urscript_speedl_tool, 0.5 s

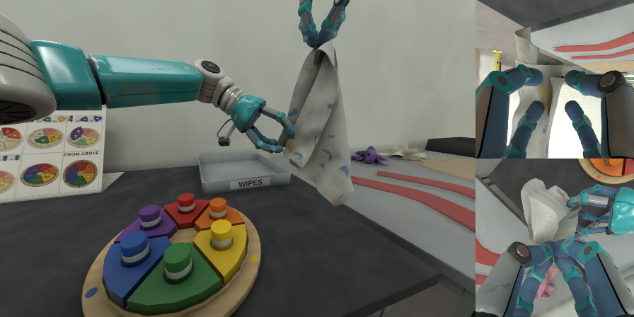R 136 -125 311, 0 100 0, -36 0 93, 0, tips 0 -5 122, 7 0 122, 0 9 122, -12 0 123. L 99 53 344, 79 57 -21, -21 58 79, 34, tips 0 23 123, 24 0 123, 0 -24 123, -24 0 123. Base. Camera 242, 0 27 96, 100 0 0

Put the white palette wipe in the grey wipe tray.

speedl(in_tool([0.000, 0.000, 0.000, 0.00, 0.00, 0.00]), a=5) # right
rq_move(255) # right
set_thumb([0.000, 0.000, 0.000]) # right
set_index([0.000, 0.000, 0.000]) # right
set_middle([0.000, 0.000, 0.000]) # right
set_ring([0.000, 0.000, 0.000]) # right
speedl(in_tool([0.000, 0.000, 0.000, 0.00, 0.00, 0.00]), a=5) # left
rq_move(222) # left
set_thumb([0.000, -0.015, 0.000]) # left
set_index([-0.016, 0.000, 0.000]) # left
set_middle([0.000, 0.013, 0.000]) # left
set_ring([0.016, 0.000, 0.000]) # left
set_base([0.000, 0.000, 0.000])
